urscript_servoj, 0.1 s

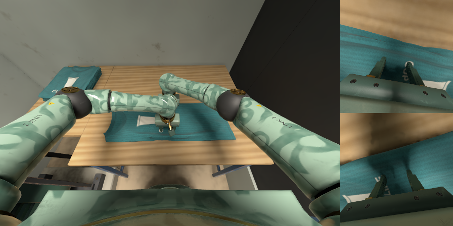R joints 76 -5 -90 42 104 -93 -103, 542 7 17, -6 1 -100, -1 -100 -1, 55. L joints 78 12 -102 90 96 -89 109, 422 12 17, 0 0 -100, 0 100 0, 55. Torso joints 320. Base. Head 0 55. Camera 144 0 566, 58 0 -82, 0 -100 0
servoj([1.3236, -0.0866, -1.5695, 0.7356, 1.8212, -1.6156, -1.8028]) # right
rq_move(128) # right
servoj([1.3618, 0.2152, -1.7759, 1.5727, 1.6801, -1.5616, 1.9016]) # left
rq_move(127) # left
set_torso([0.320])
set_base([0.000, 0.000, 0.0000])
set_head([0.0008, 0.9584])

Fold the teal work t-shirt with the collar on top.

servoj([1.3177, -0.0947, -1.5684, 0.7144, 1.8169, -1.6076, -1.8177]) # right
servoj([1.3572, 0.2139, -1.7770, 1.5665, 1.6780, -1.5583, 1.8960]) # left
